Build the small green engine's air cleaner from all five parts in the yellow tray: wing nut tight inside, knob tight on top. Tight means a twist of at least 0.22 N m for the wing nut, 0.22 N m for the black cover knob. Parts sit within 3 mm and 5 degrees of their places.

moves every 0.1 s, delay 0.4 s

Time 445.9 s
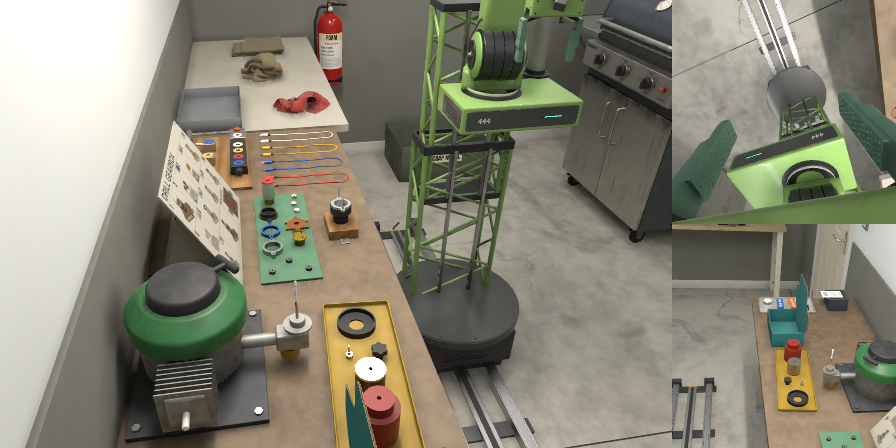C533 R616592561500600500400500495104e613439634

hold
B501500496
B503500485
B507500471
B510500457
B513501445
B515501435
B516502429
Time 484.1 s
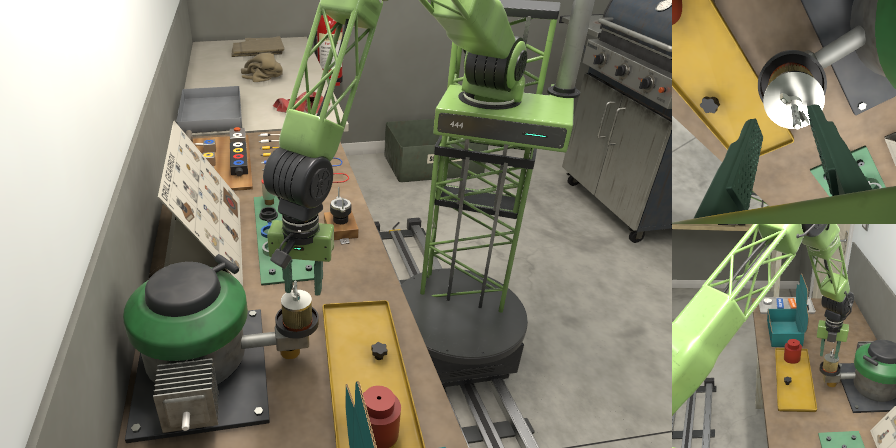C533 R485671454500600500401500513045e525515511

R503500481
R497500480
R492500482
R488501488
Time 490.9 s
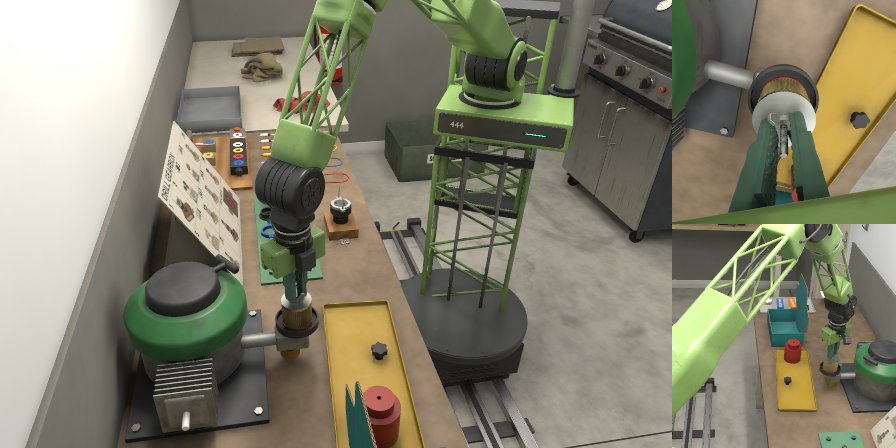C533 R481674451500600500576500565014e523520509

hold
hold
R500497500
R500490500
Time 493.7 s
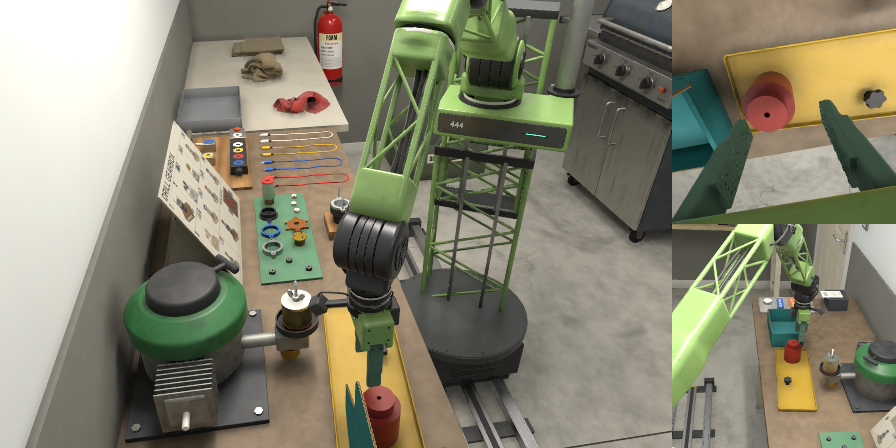C533 R513677412500600500480500598067e546532487

hold
hold
hold
R500507500
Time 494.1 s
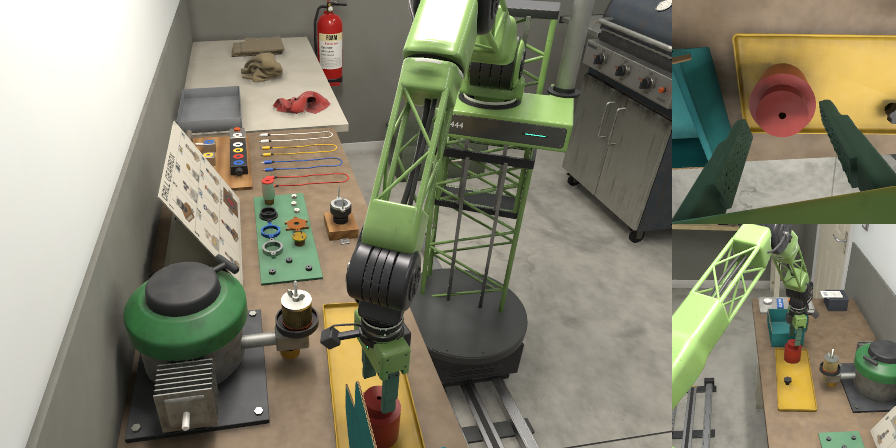C533 R518687406500600500465500594067e548541482

R500514499
R500518499
R500515499
R500509500
hold
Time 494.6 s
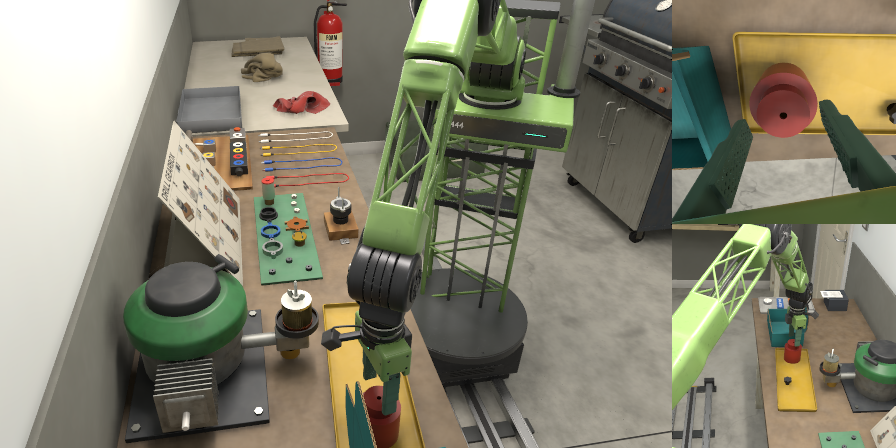C533 R518688406500600500465500594067e548542481

hold
hold
R500500500500500500479
hold
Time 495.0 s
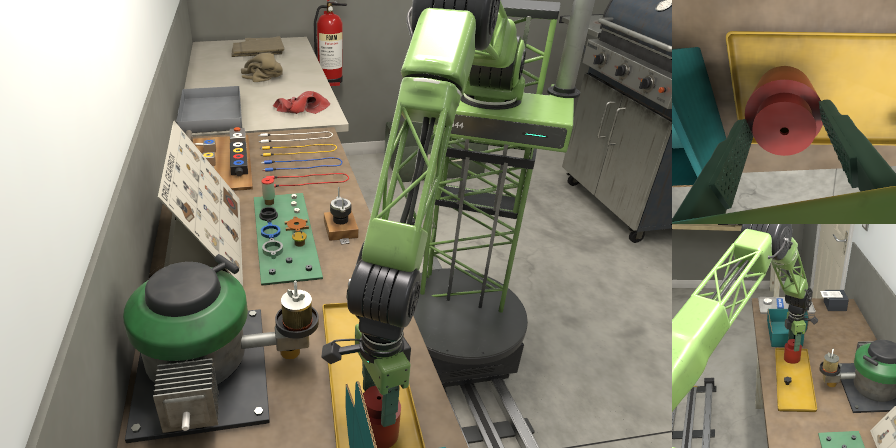C533 R518694406500600500465500594067e548547480

hold
hold
R500499501
R497493504500497500500
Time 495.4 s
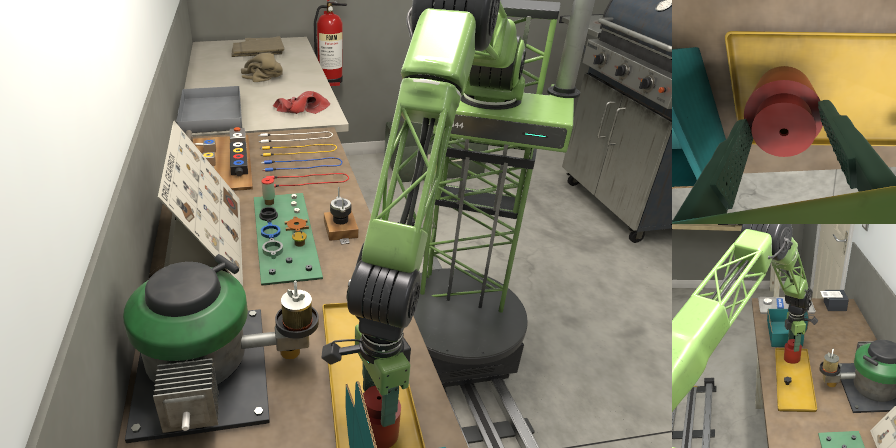C533 R518694406500600500465500594061e548547480

R493485508500493500492
R488474515500488500500
R484465520501485500500
R481459523501483500500
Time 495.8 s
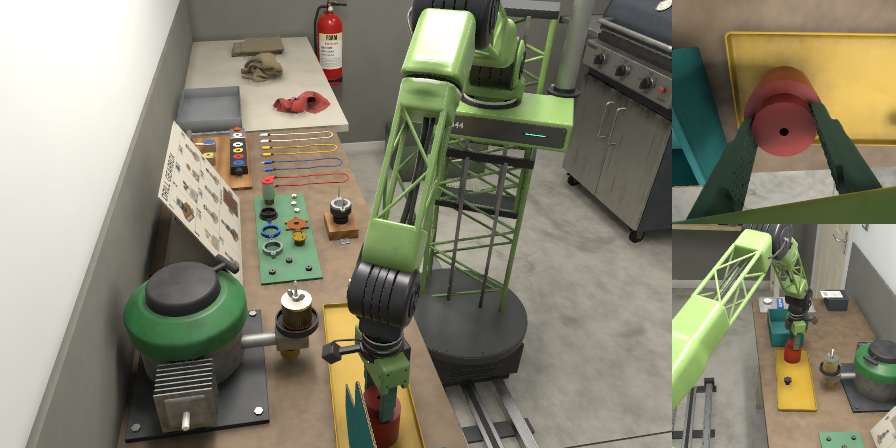C533 R518694406500600500464500593052e548546480

R480459523500482500500
R480459523500481500500
R480459524500481500500
R481458524501482500500
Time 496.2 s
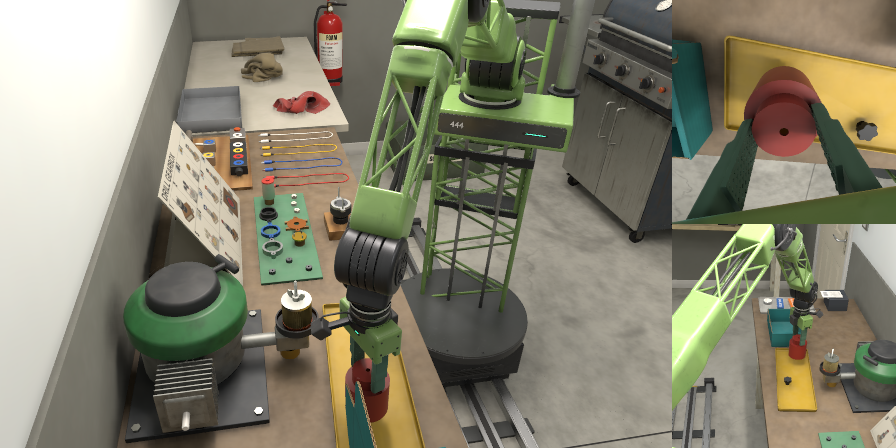C533 R512681413500600500447500585052e545537485

R481458524501482500500
R480458523500482500500
R480459524500482500500
R481460524500481500500
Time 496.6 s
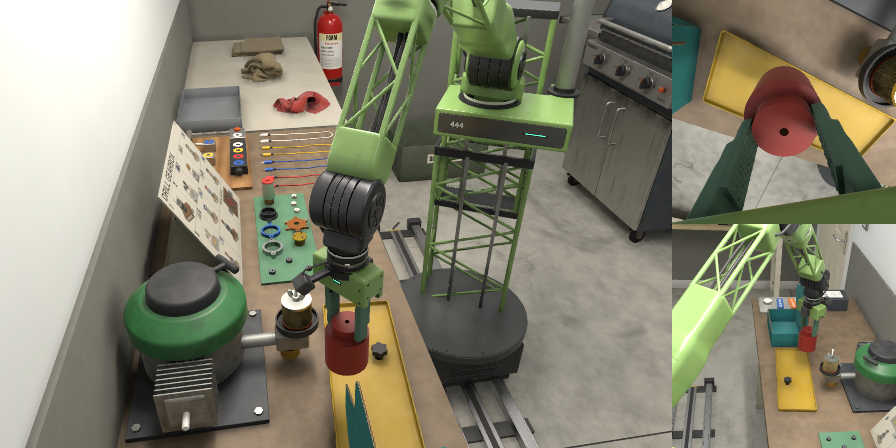C533 R503664423500600500426500567052e542522496

R481461523501481500500
R480465523501482500500
R481472523500482500500
R482484522500483500500
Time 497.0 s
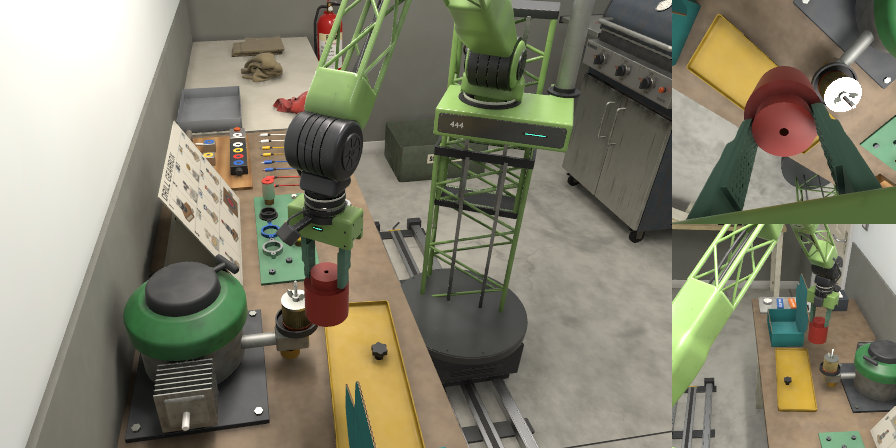C533 R496648432500600500412500547052e539508508

R484497519500485500500
R487515515500488500500
R490530512500491500500
R494544507501494500500
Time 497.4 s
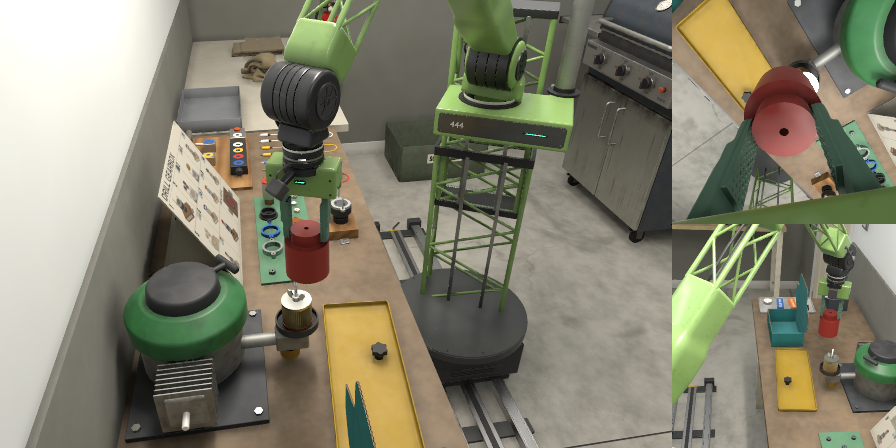C533 R487632444500600500402500517052e537498519

R497550503
R499552501500499501500
R500548501
R500537500
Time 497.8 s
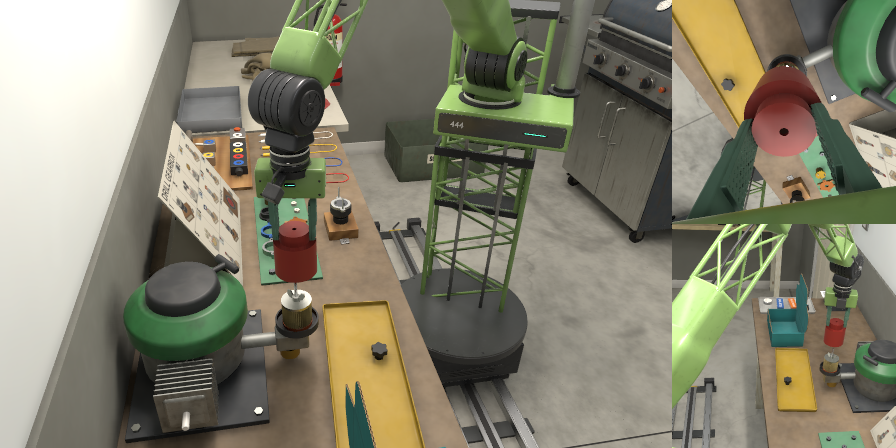C533 R481640450500600500400500501052e532499521

R500524500
R500511500
R500503500
hold
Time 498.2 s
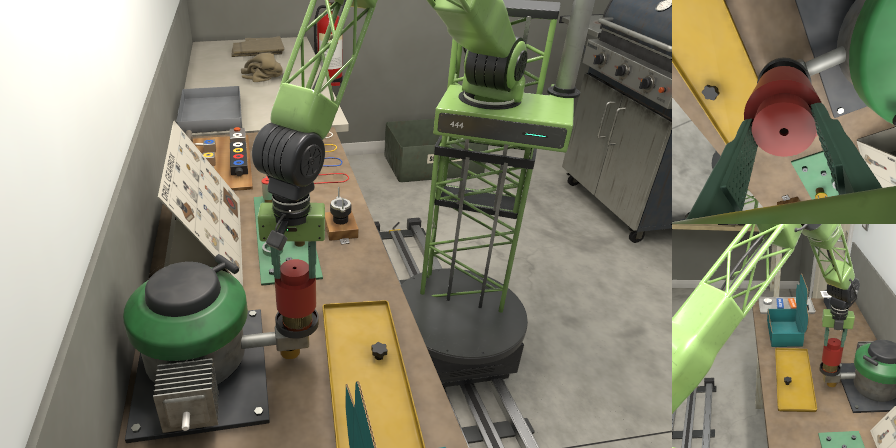C533 R481662451500600500400500499052e526511514

hold
hold
hold
R500500500
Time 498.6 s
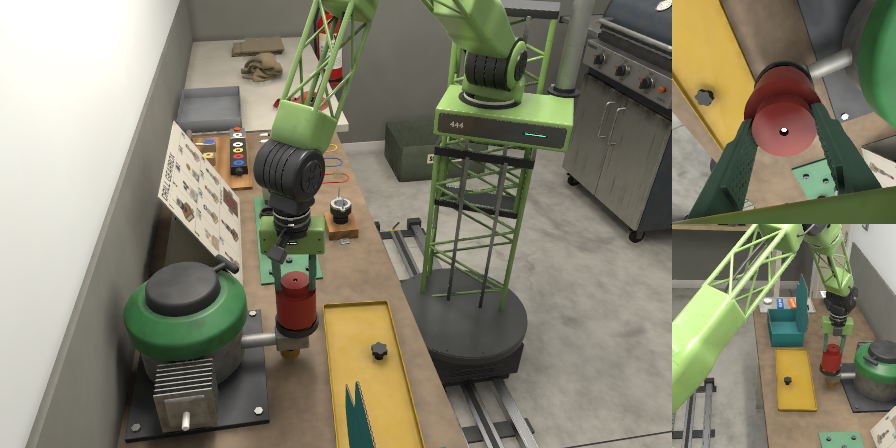C533 R481666451500600500400500499052e525515511

R500502500
R500504500
R500504500
R500504500
R500505500
R500506500
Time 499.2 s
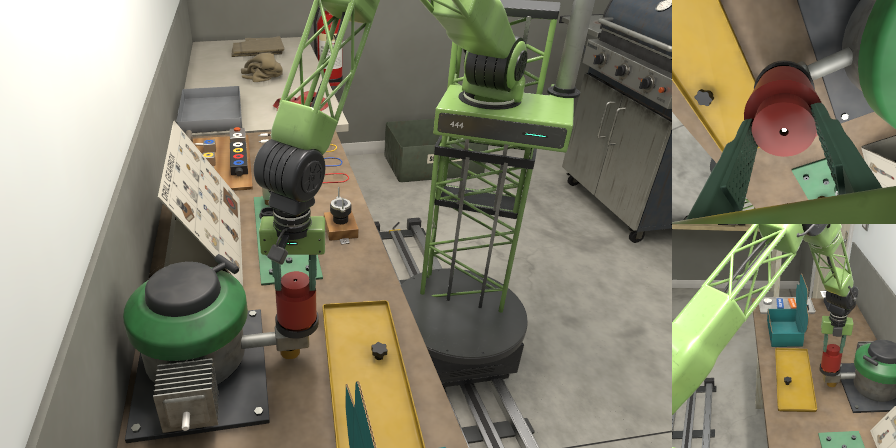C533 R481667451500600500400500499052e525515511

R500505500
R500505501
R500505500
R500503500
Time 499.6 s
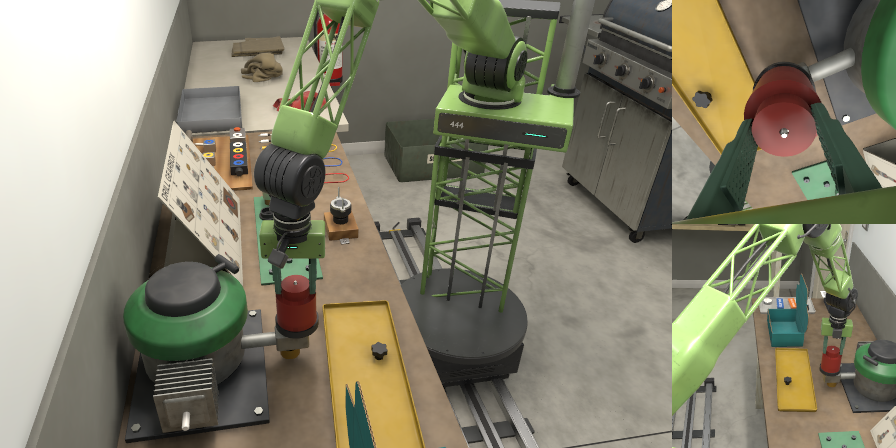C533 R481669450500600500400500499052e524516511

R500500500
hold
hold
hold
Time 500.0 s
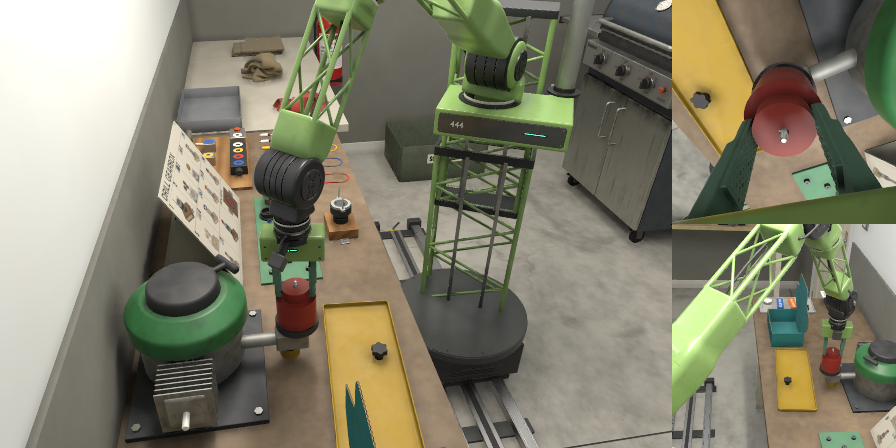C533 R481670451500600500400500499052e524518510

hold
hold
R500500500500500500513
hold
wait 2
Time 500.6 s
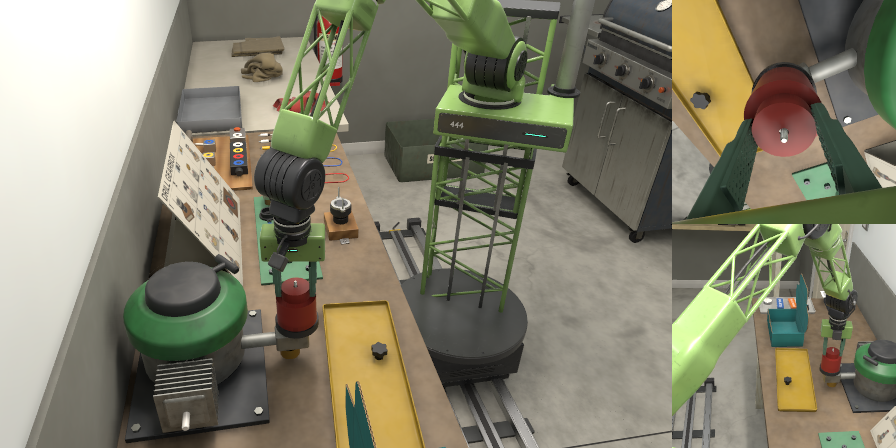C533 R481670451500600500400500499052e524517510

R500496500
R500488500
R502476500500498500500
R505464500500495500500
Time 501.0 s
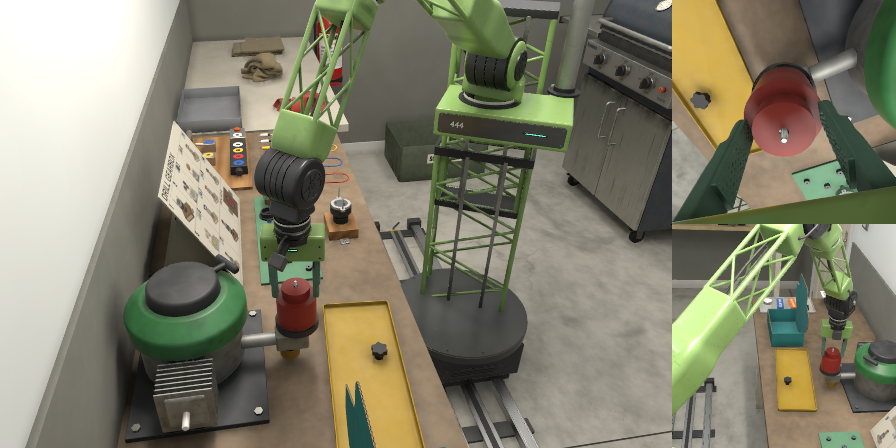C533 R481670451500600500400500499065e524517510

R510462500500492500497
R516471500500487499500
R519484499500484499497
R521496499500483500500
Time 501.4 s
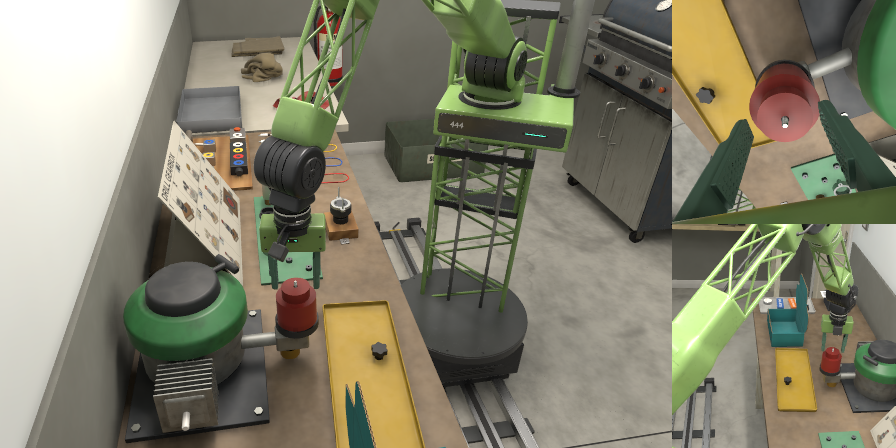C533 R481663451500600500400500497065e525514512

R522505500500482500500
R521512500500482500500
R521516499500482500496
R522518499500482500500
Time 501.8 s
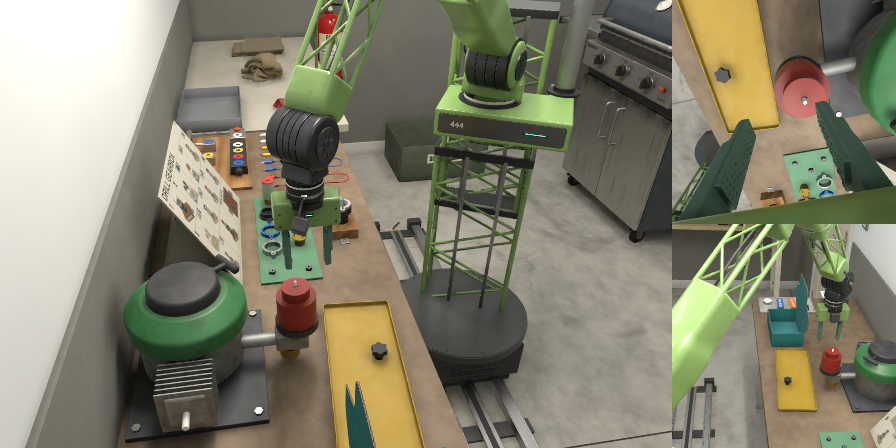C533 R488652450500600500403500477060e531505516

R521521500500482500500
R521523500500482500500
R522525500500482500496
R521526499500482500500
